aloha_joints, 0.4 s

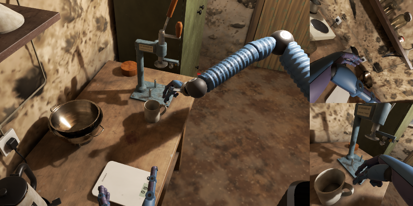R joints 130 50 -120 110 54 -84 137, 828 -337 984, 48 8 -87, 39 -91 13, 1, tips 16 33 144, 24 56 142, 5 41 135, -9 31 70. L joints 62 34 1 120 49 -83 118, 735 307 1284, 56 -82 7, -79 -52 33, 116, tips 15 27 139, 23 -111 142, 6 -111 142, -11 -111 137. Torso joints 236. Camera 566 615 1864, 23 -70 -68, -95 -32 1
[1.079, 0.588, 0.013, 2.091, 0.864, -1.443, 2.068, 1.00, 0.015, 0.027, 0.139, 0.023, -0.111, 0.142, 0.006, -0.111, 0.142, -0.011, -0.111, 0.137, 2.262, 0.872, -2.098, 1.917, 0.948, -1.463, 2.386, 0.01, 0.016, 0.033, 0.144, 0.024, 0.056, 0.142, 0.005, 0.041, 0.135, -0.009, 0.031, 0.070, 0.236]

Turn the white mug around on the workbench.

[1.079, 0.588, 0.014, 2.091, 0.864, -1.443, 2.067, 1.00, 0.015, 0.027, 0.139, 0.023, -0.111, 0.142, 0.006, -0.111, 0.142, -0.011, -0.111, 0.137, 2.275, 0.811, -2.091, 1.854, 1.077, -1.514, 2.197, 0.31, 0.014, 0.016, 0.144, 0.024, 0.067, 0.142, 0.006, 0.067, 0.142, -0.009, 0.031, 0.070, 0.236]
